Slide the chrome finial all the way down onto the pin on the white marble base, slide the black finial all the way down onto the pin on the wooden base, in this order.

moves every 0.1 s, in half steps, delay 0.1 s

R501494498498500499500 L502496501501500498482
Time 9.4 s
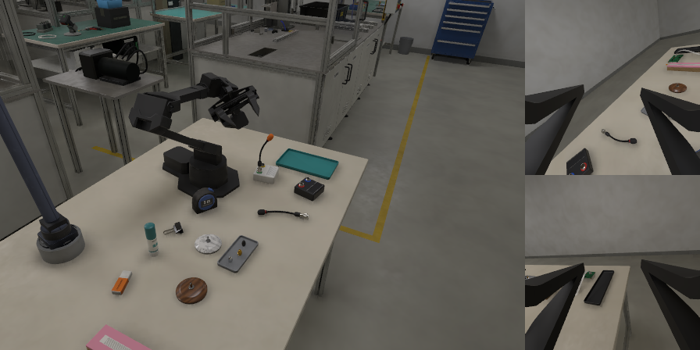C533 R357601259599513493492508401066 L490599467541519411415543470066

L502498499502502501500
L507502496505508505500
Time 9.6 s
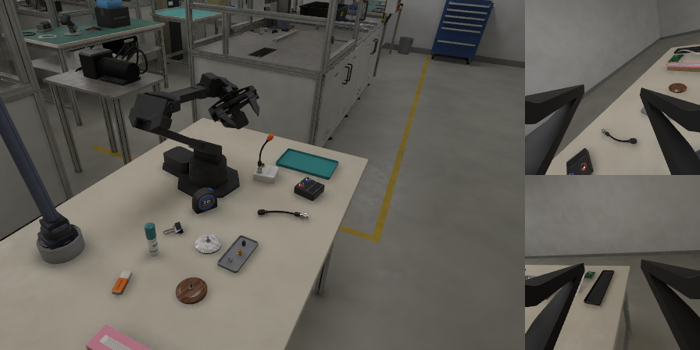C533 R357601259599513493492508401066 L490599467541519411415543470056

L510512484510514511500
L515522475512520518500
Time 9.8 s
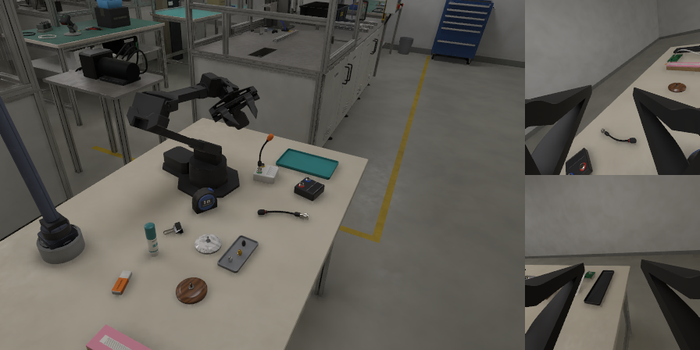C533 R357601259599513493492508401066 L490600466540520410414542471048

L520532464515524521500
L524540457519526522500
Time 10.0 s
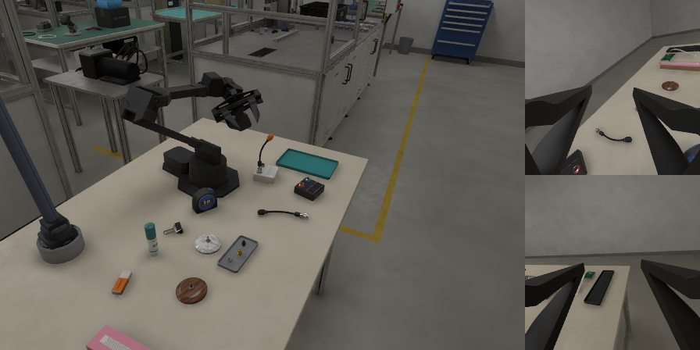C533 R357601259599513493492508401066 L491602464533525409410538478048

L526546447522526520500
L526552441524526519500
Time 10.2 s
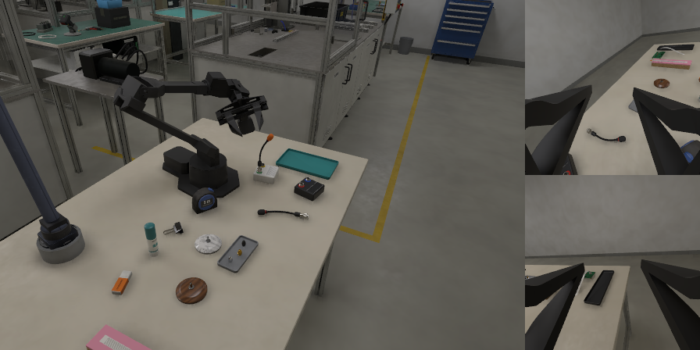C533 R357601259599513493492508401066 L493606461524531408406532486048

L526558432527526517500
L523562425528528518500
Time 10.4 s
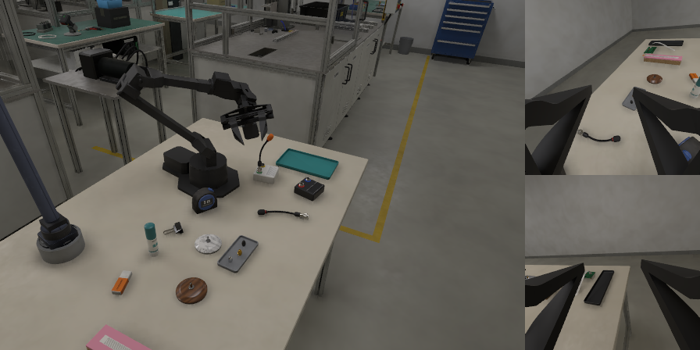C533 R357601259599513493492508401066 L495612454513540409403525498048

L520566416529530516500
L515570411530530512500
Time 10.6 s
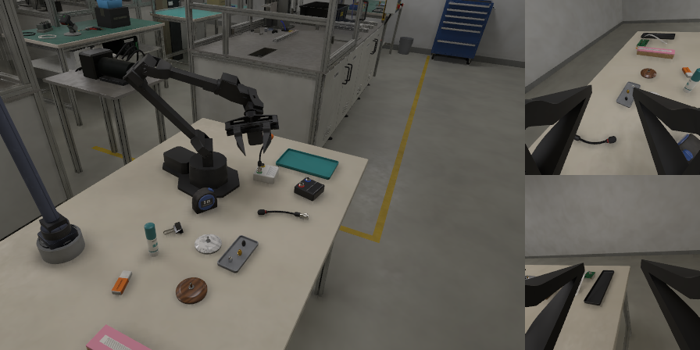C533 R357601259599513493492508401066 L496616450505546411402520505048

L510574407530530510500
L504576404531532508500
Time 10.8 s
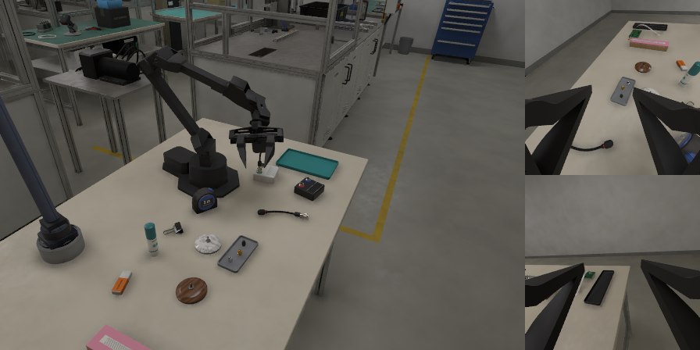C533 R357601259599513493492508401066 L496623443495553416402515515048

L497578400530532504500
L489580398529532501500
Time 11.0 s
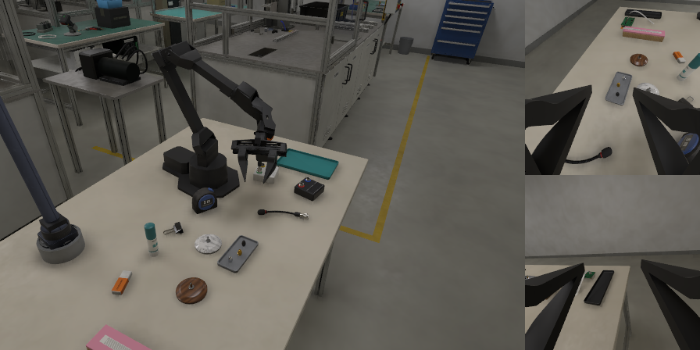C533 R357601259599513493492508401066 L496631434484562423404509527048

L479580397527532499500
L471578397528532497500
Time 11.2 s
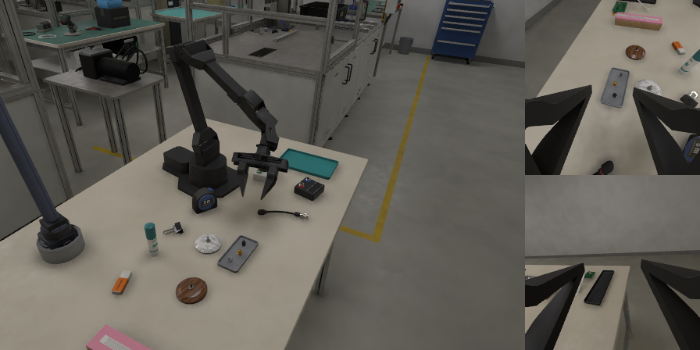C533 R357601259599513493492508401066 L494638427477568430407505536048

L469570405524530496500
L470558418518528492500
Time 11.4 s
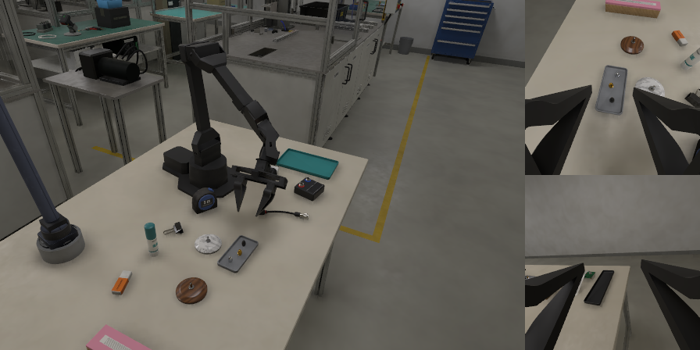C533 R357601259599513493492508401066 L492644421472572436410503543048

L480546435510520492500
L492540450
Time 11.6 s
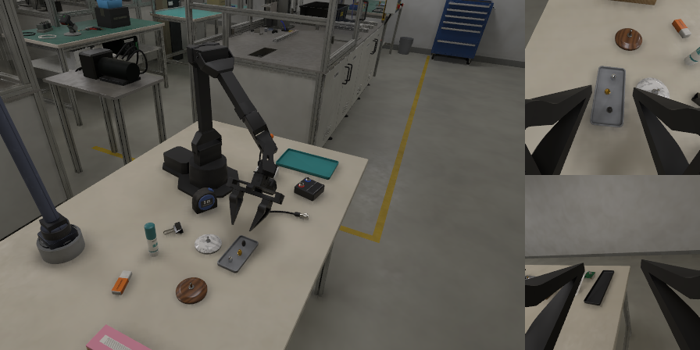C533 R357601259599513493492508401066 L489649415468576443413501550048

L501528463
hold
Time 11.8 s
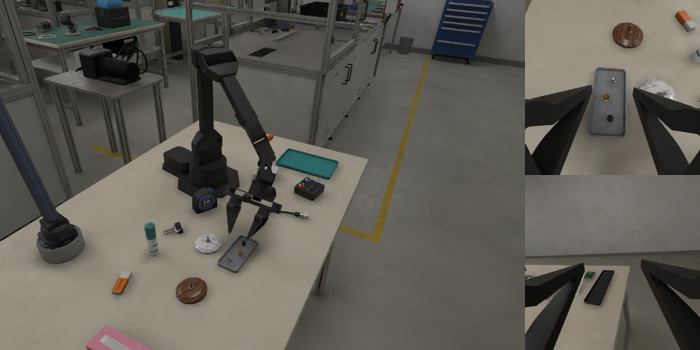C533 R357601259599513493492508401066 L488653412467577446415501552048

hold
hold
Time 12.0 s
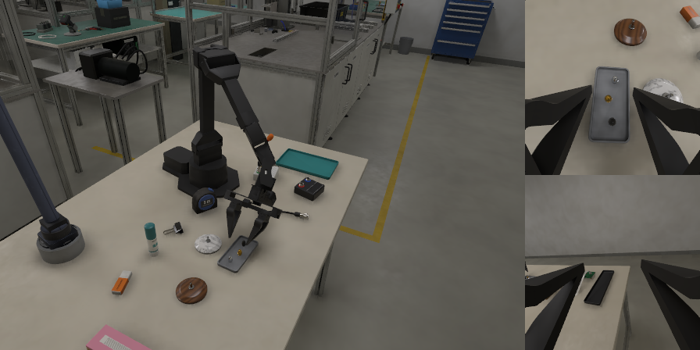C533 R357601259599513493492508401066 L488655411467577446415501552048

hold
L504490486497500497495
L497500481497502497500
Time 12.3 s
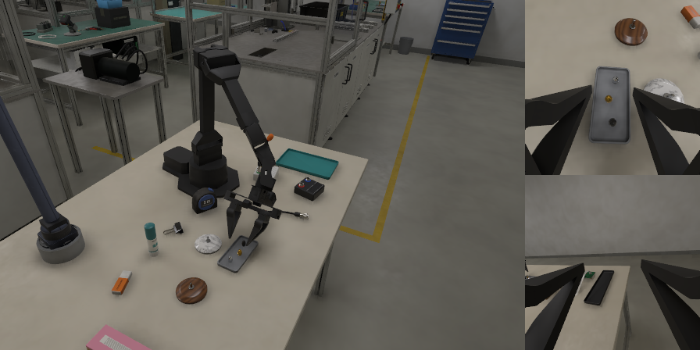C533 R357601259599513493492508401066 L488655411468577446415501552048

L491510473497502497495
L486518467495504495500
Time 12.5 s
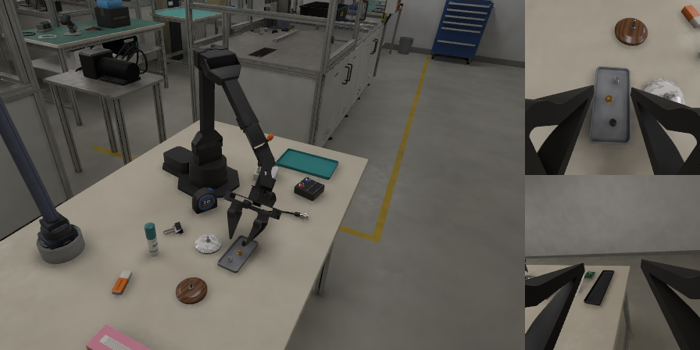C533 R357601259599513493492508401066 L488656411468578446415501552039

L486522465495504495495
L486524465495504495500
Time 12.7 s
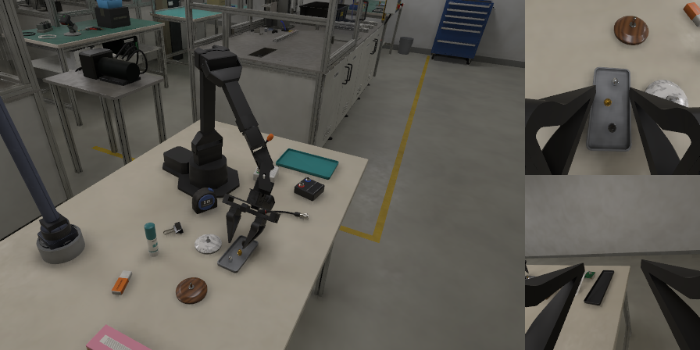C533 R357601259599513493492508401066 L486658409468578446415502553035

L488522468497504495495
L489518470497504495500
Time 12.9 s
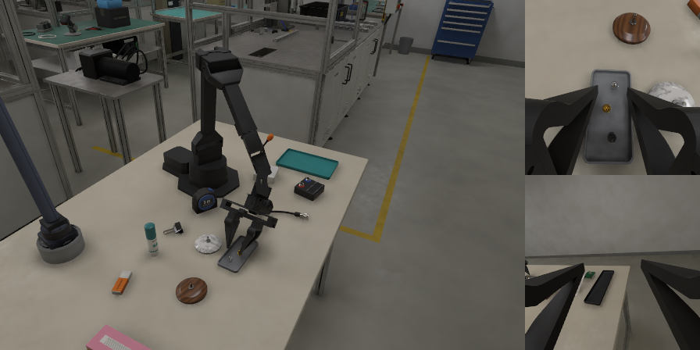C533 R357601259599513493492508401066 L485660408468578446416502554034

L492512475497504495495
L495506478495502495500
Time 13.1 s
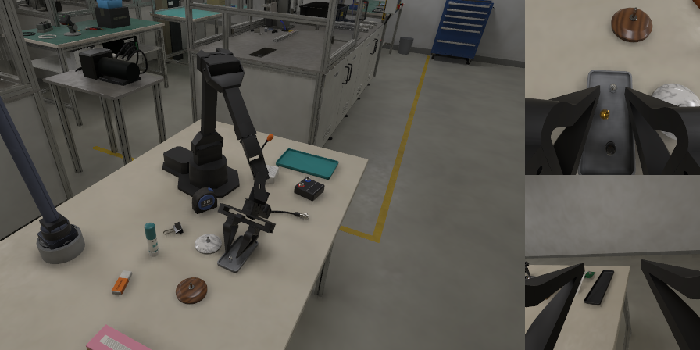C533 R357601259599513493492508401066 L484663406468578447416502555029

L499500481
hold
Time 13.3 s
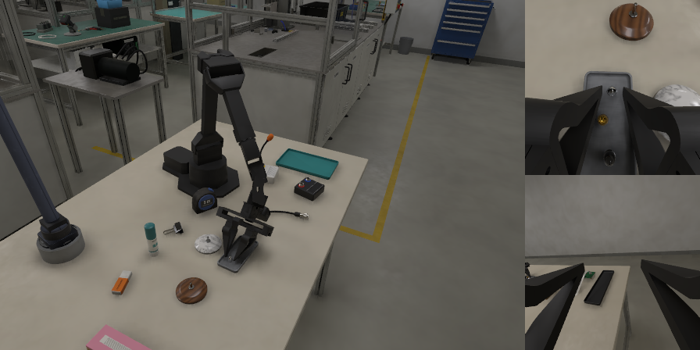C533 R357601259599513493492508401066 L483664405468579447417503555024

hold
hold
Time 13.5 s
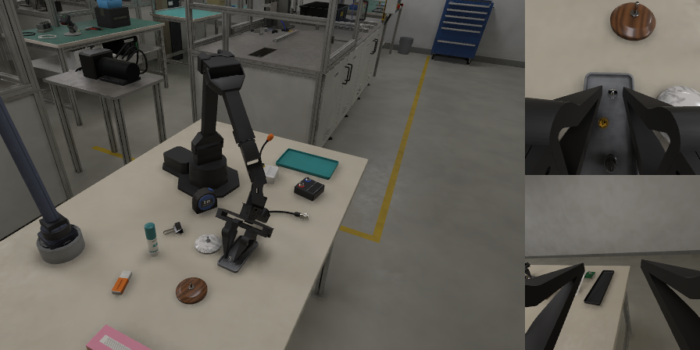C533 R357601259599513493492508401066 L483665405469579447417504555024

hold
L503490490496502499476
hold
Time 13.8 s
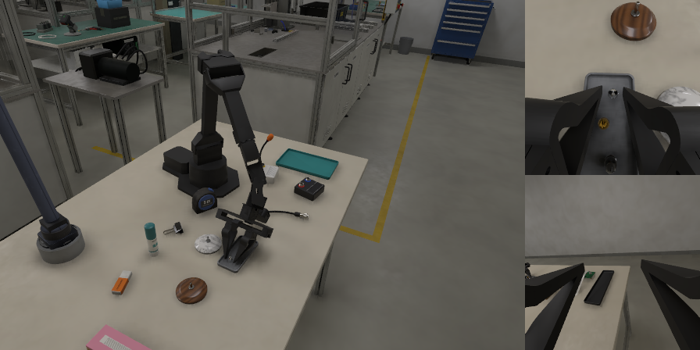C533 R357601259599513493492508401066 L483665404469579447417504555024

hold
hold
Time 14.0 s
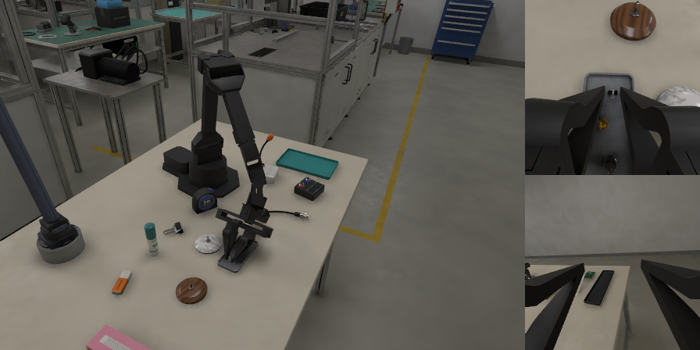C533 R357601259599513493492508401066 L483665405468579447417504555013

hold
hold
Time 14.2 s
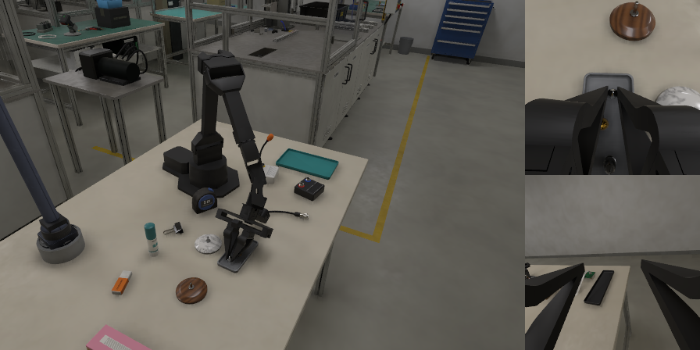C533 R357601259599513493492508401066 L483665405468579447417504555011

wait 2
L508464484489500493500
L509442480484500490500
L502426494484502492500
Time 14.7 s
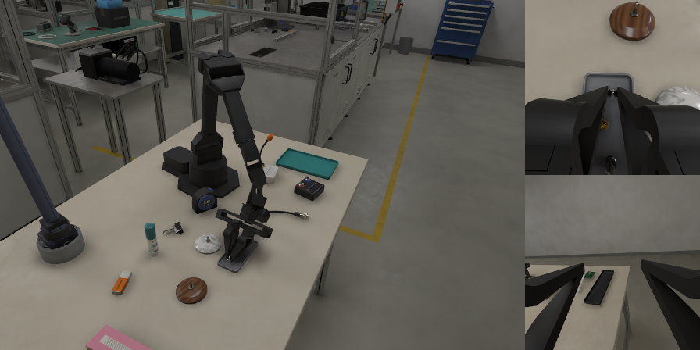C533 R357601259599513493492508401066 L483665404469578447417504555011

L487424519487506495500
L461426556492512498500
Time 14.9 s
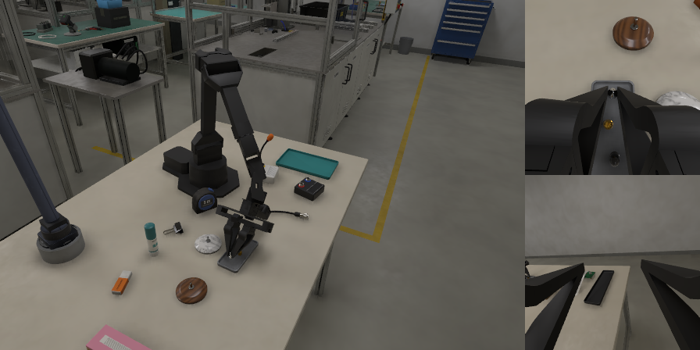C533 R357601259599513493492508401066 L483658404470577443418509556011

L443430586494516498500
L429438606498518499500
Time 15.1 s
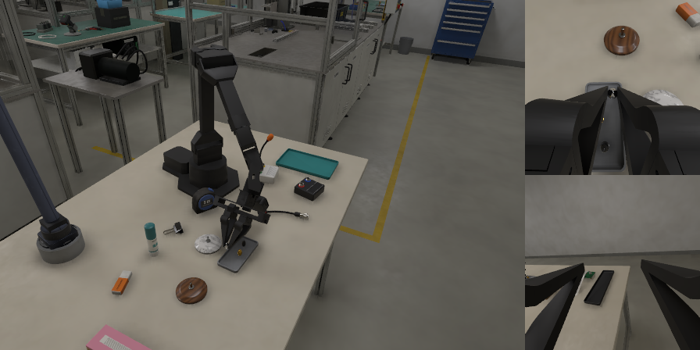C533 R357601259599513493492508401066 L478653410468576444420510559011

L423454612502520501500
L433482592506520502500
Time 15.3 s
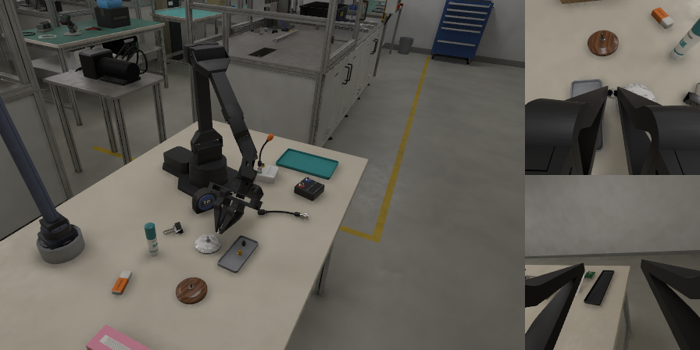C533 R357601259599513493492508401066 L472649419464576446423509564011

L450506559509518504500
L473520518507514504500
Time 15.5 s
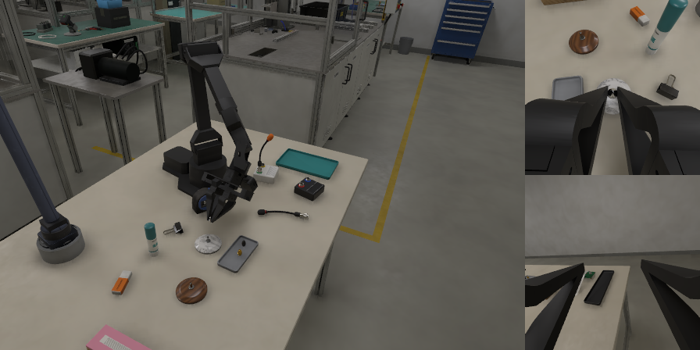C533 R357601259599513493492508401066 L468649424462577449426508567011

L487522486
L496522474
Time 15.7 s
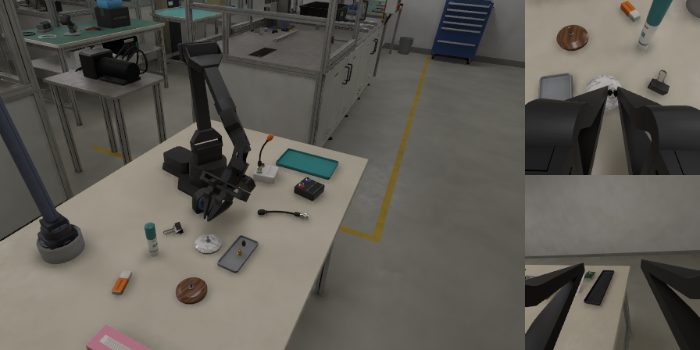C533 R357601259599513493492508401066 L466652426458578453429504570011

L502512469
L505504474
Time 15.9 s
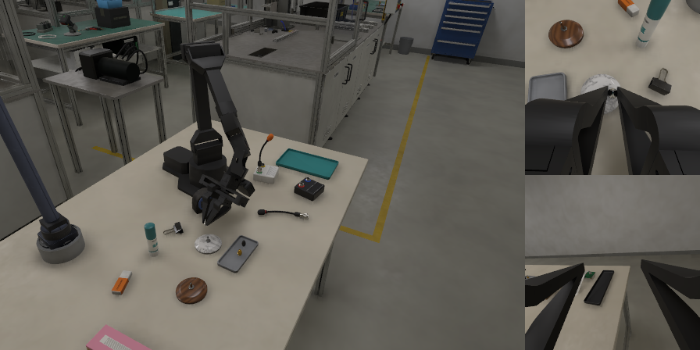C533 R357601259599513493492508401066 L466654424458578454429503571011

hold
hold
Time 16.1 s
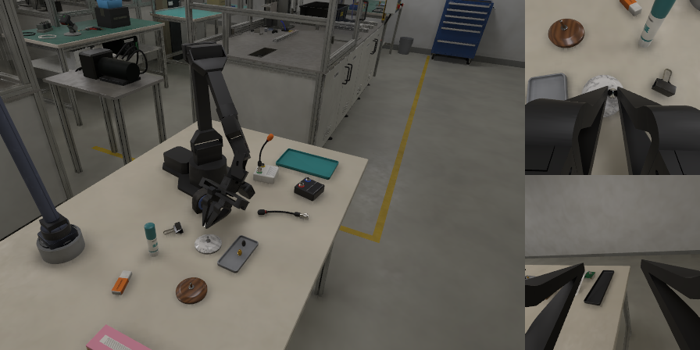C533 R357601259599513493492508401066 L466655423458578454429503571011

hold
L503490488
hold
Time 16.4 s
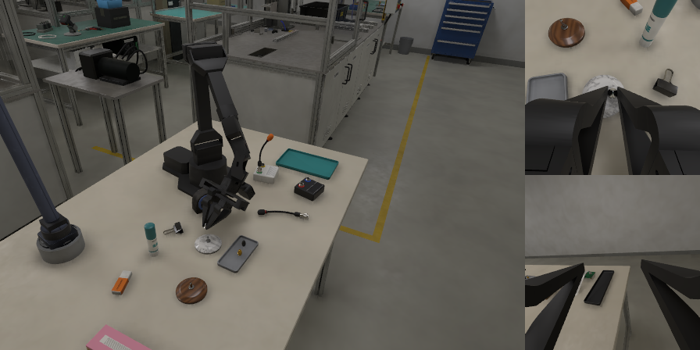C533 R357601259599513493492508401066 L466655423458578454429503570011

hold
L505498481
L509506473
L509510471
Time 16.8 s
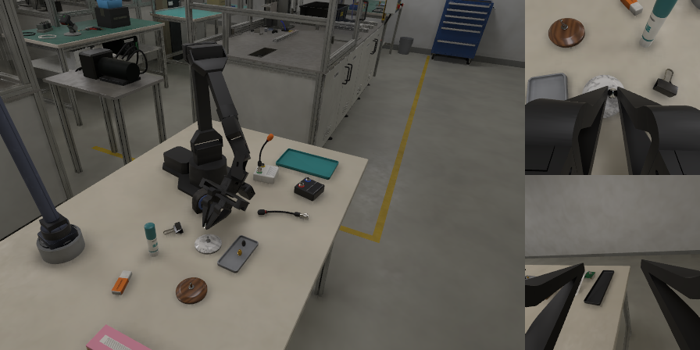C533 R357601259599513493492508401066 L466655423458578454429503570011

L509506473
L506500477
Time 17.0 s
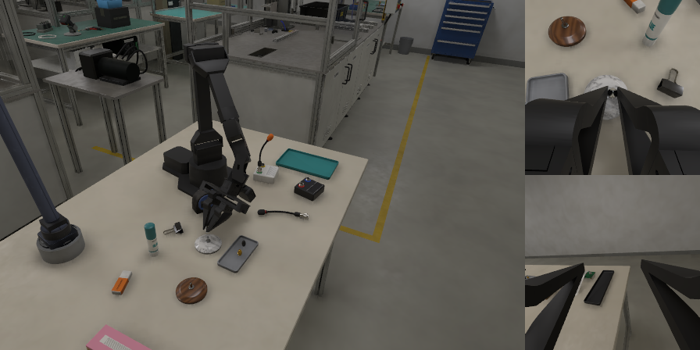C533 R357601259599513493492508401066 L467657422458578454429503571011

hold
hold
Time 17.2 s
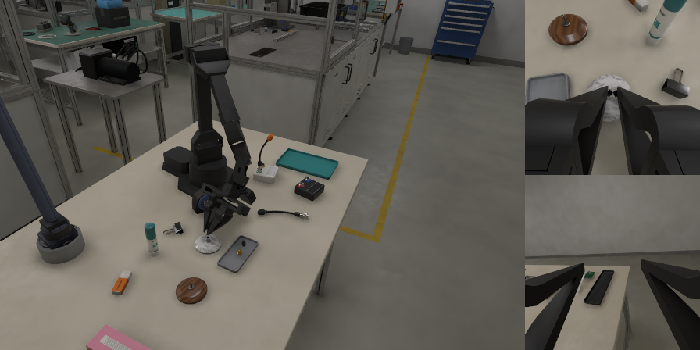C533 R357601259599513493492508401066 L467658421458578454429503570011

hold
hold
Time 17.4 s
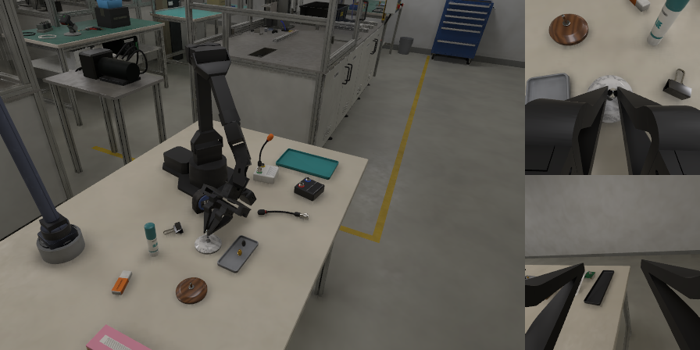C533 R357601259599513493492508401066 L467658420458578454429503570011

L505496489
L507498489
L509502490
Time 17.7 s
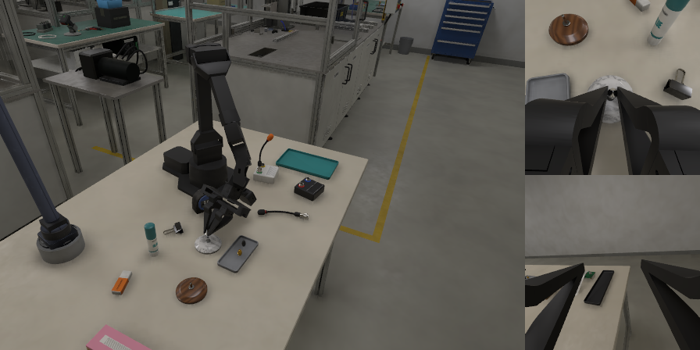C533 R357601259599513493492508401066 L467658420458578454429503571011

hold
L509500490
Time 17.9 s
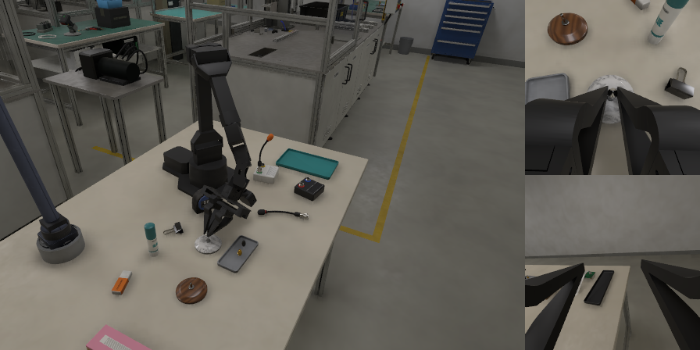C533 R357601259599513493492508401066 L467659420457578454430503571011

L509498490
hold
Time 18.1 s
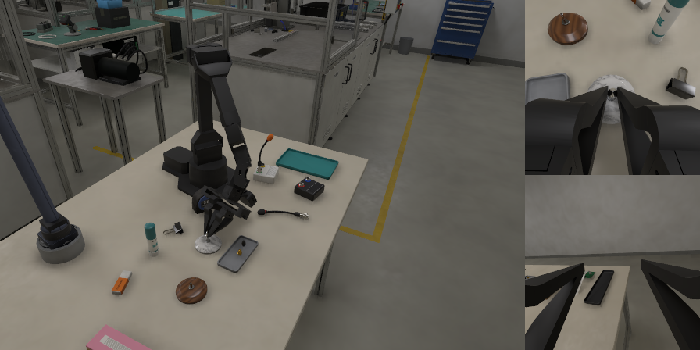C533 R357601259599513493492508401066 L467659420457578454430504571011

hold
hold
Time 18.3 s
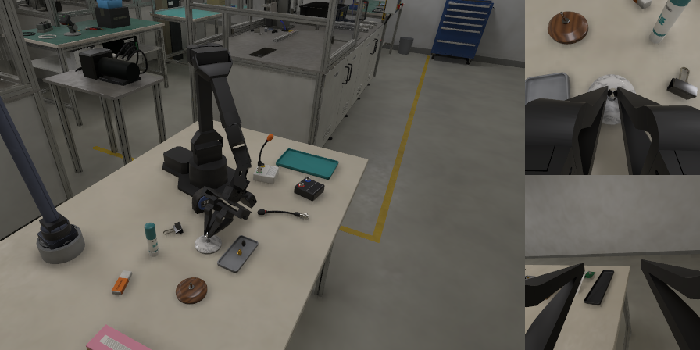C533 R357601259599513493492508401066 L467660420457578454430503571011

L508494492
hold
L508498492
L509500490
L509504490
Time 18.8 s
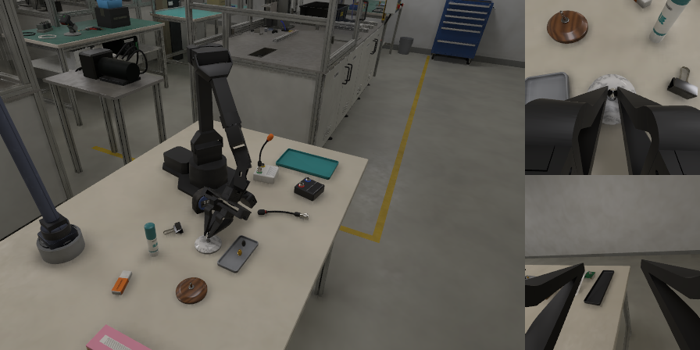C533 R357601259599513493492508401066 L467660420457578454430503571011

L509504490
L509504490
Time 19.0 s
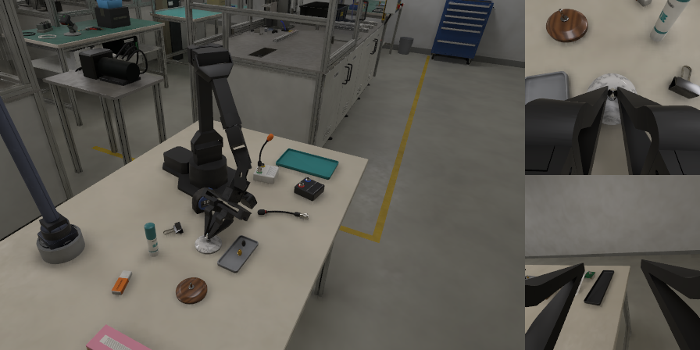C533 R357601259599513493492509401066 L467661420457578454430503571011

L509504490
hold
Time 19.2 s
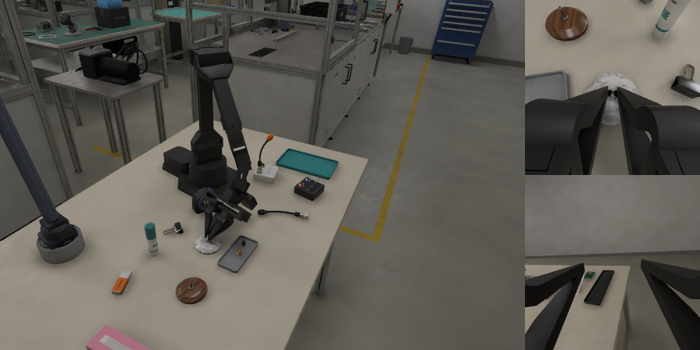C533 R357601259599513493492509401066 L467661420457578454430504571011

hold
hold
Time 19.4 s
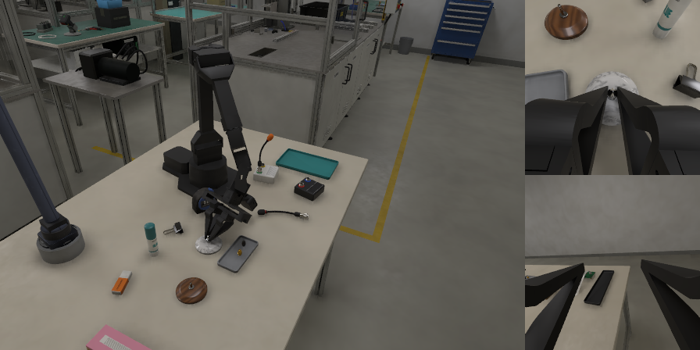C533 R357601259599513493492509401066 L467662419457578454430504571011

L508494494499498498513
L506490493
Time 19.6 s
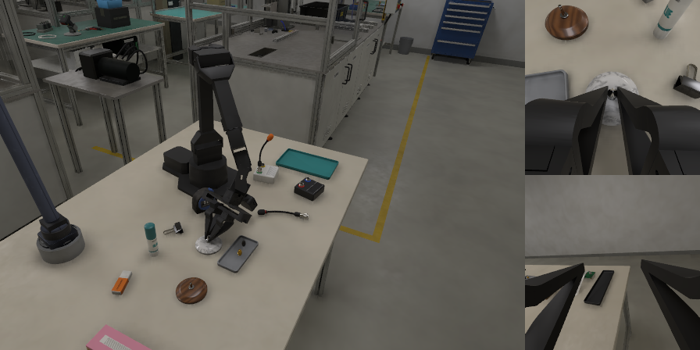C533 R357601259599513493492509401066 L467662419457578454430504571012

hold
hold
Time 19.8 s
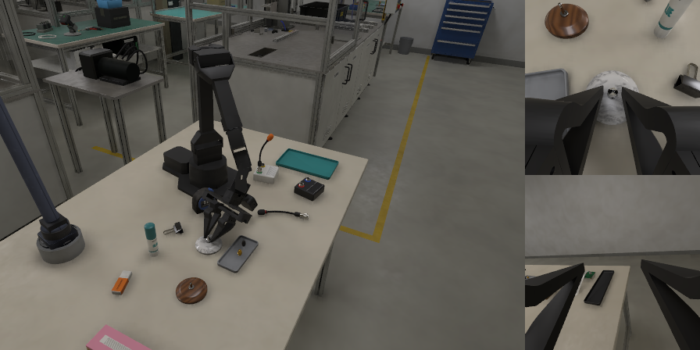C533 R357601259599513493492509401066 L468662420458578454429503571023

hold
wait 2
L508470486489500495518
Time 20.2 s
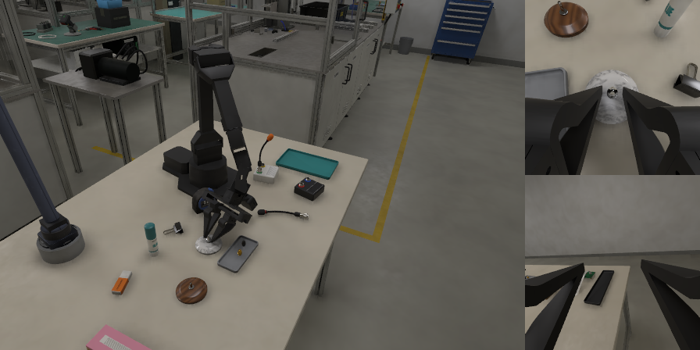C533 R357601259599513493492509401066 L468662420458578455429503571024

L509452482484498492500
L505444489484494490500
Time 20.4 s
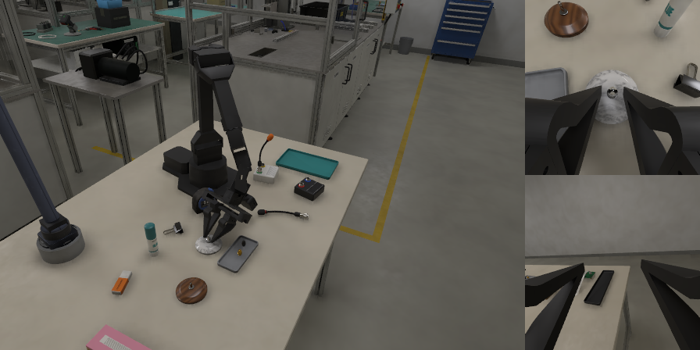C533 R357601259599513493492509401066 L468662420458578454429503571030

L498444501487488488500
L494432509487480486500
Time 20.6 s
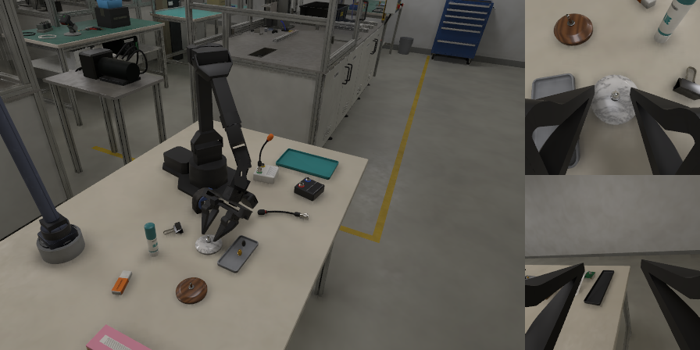C533 R357601259599513493492509401066 L468658418460577451429508570042

L495414511481472485500
L512400516473462483500
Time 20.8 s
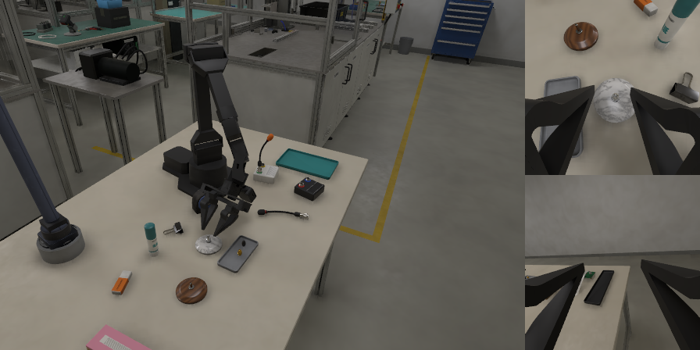C533 R357601259599513493492509401066 L468653420467577446425513564042

L531406523472452487500
L554450531487442495500
